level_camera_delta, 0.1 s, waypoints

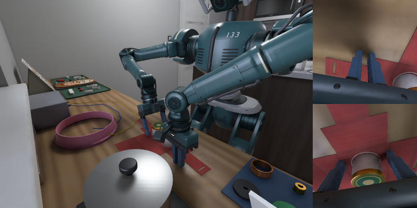R -9 351 577, 19 94 -29, 83 0 55, 80. L 62 355 386, 2 100 -2, -55 3 84, 12. Base. Camera 1147, -1 38 93, 100 3 0

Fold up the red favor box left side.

R500505500502500500501 L497498505501499502502 B500500500
